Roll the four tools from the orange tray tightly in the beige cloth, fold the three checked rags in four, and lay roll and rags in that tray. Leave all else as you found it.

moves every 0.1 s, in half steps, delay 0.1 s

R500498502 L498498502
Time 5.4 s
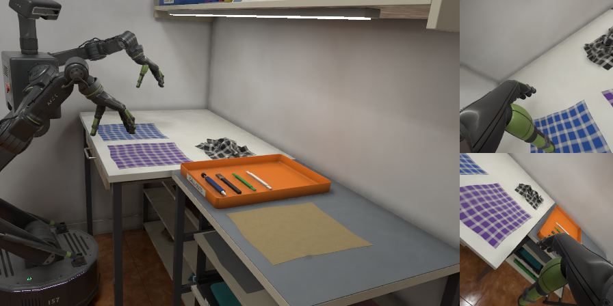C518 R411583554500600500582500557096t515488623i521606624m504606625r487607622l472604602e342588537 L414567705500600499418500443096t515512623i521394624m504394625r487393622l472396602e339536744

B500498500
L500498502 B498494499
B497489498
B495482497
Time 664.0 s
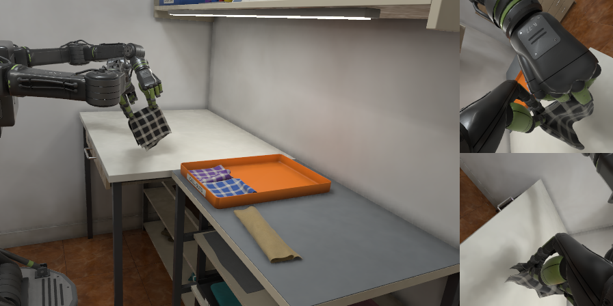C518 R409584617537591520457498590000t512537625i524548625m507551626r490543556l478542551e417543512 L432572625536592515458502591000t516465625i523451625m508450626r490457556l478458551e341534675

R507518504513498468500e499512494 L493492496515500468500
R509516504513498466500 L493490496515502468500
R513516505515500467500 L493492496515502468500e476494515
R515518507515500468500 L495492497515500468500
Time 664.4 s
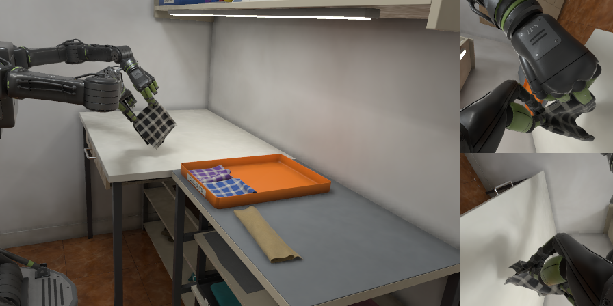C518 R412587619557577529456499590000t512537625i524548625m506551626r490543556l478542551e417547510 L431570625556579524459501591000t516465625i523451625m508450626r490457556l478458551e335534679

R515518507515500468500 L495494495513500468500
R513518507515498468500 L495496497513500468500
R513514505513498470500 L497494497512500472500
R509510504509500477500 L497494497511500478500
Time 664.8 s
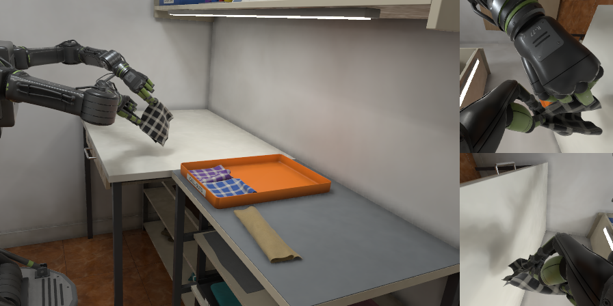C518 R416591621572559537455499589000t512537625i524548625m506551626r490543556l478542551e416557509 L431569625572562532459502591000t516465625i523451625m508450626r490457556l478458551e331537682

R506506501507500485500 L497494497507500485500
hold
hold
hold
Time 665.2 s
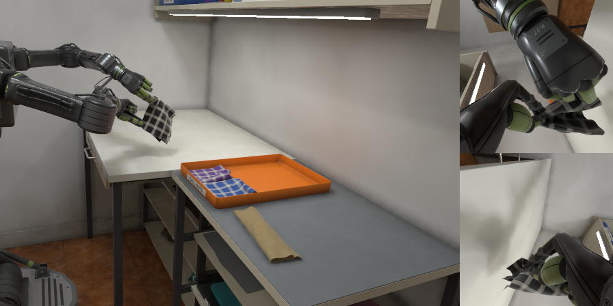C518 R417592621576553538455499590000t512537625i524548625m506551626r490543556l478542551e415560509 L431568625576556533459501591000t516465625i523451625m508450626r490457556l478458551e331539682

R498498500
hold
hold
hold
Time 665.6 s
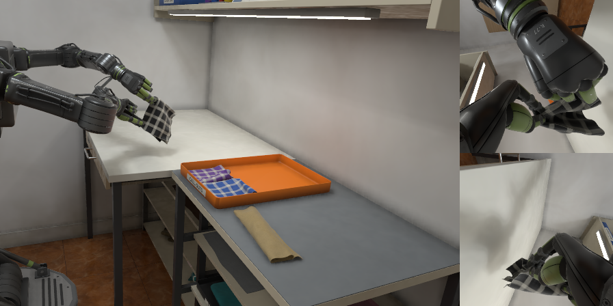C518 R417592621576553538455499590000t512537625i524548625m506551626r490543556l478542551e415560509 L431568625576556533459501591000t516465625i523451625m508450626r490457556l478458551e331539682

hold
hold
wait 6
Rt504520493i497493497m499492495r500500501
Rt503507497i500506501m500502498r500499502l500499501
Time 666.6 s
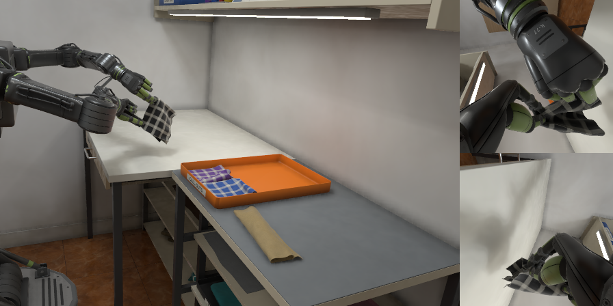C518 R417592621576553538455499589000t512537625i524548625m506551626r490543556l478542551e415560509 L431568625576556533459501591000t516465625i523451625m508450626r490457556l478458551e331539682

Rt503493499i500516501m500515500r500499505l501498506
Rt502487500i500515500m500515500r500498505l500498505
Rt501484501i500517499m500517500r500499504
Rt500491501i500510500m500508500l500500502
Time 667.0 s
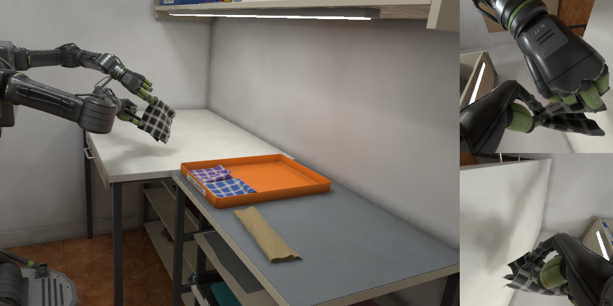C518 R417592621576553538455499590018t515530624i524562626m507564625r490541561l478539556e415560509 L431568625576556533459501591000t516465625i523451625m508450626r490457556l478458551e331539682

Rr500500502
Ri500501500r500500502l501500502
Rr500500502
Rr500500502l500500502
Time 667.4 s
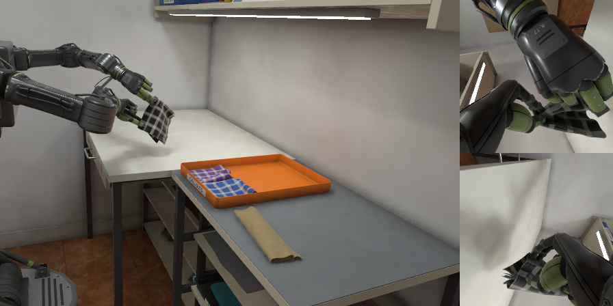C518 R417592621576553538455499590031t515524625i524570625m507570625r490541563l479539558e415560509 L431568625576556533459501591000t516465625i523451625m508450626r490457556l478458551e331539682

hold
Rl500500501
Rr500499501
hold
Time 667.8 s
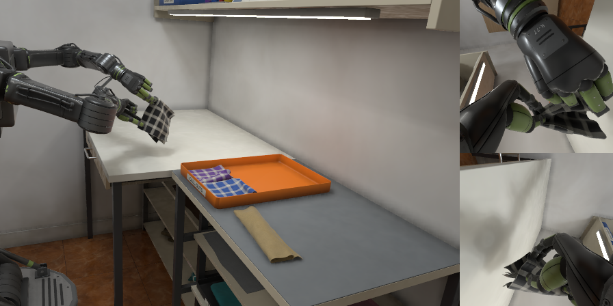C518 R417592621576553538455499590031t515524625i524569625m507570625r490541565l478539559e415560509 L431568625576556533459501591000t516465625i523451625m508450626r490457556l478458551e331539682

hold
R500500500
R502500500
R502500500
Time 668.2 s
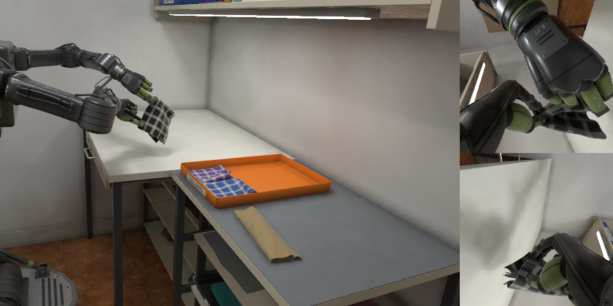C518 R418592621576553538455499590031t515524625i524569625m507570625r490540566l478539560e415560509 L431568625576556533459501591000t516465625i523451625m508450626r490457556l478458551e331539682

R502500500
R504502501
R504502501
R502500500
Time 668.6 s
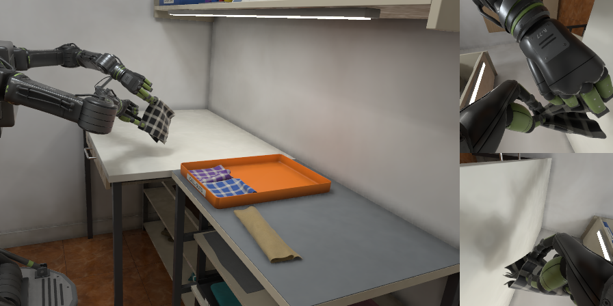C518 R419593622576553538455499590031t515524625i524569625m507570625r490540566l478539560e415560509 L431568625576556533459501591000t516465625i523451625m508450626r490457556l478458551e331539682

R502500500
hold
R500500500
hold
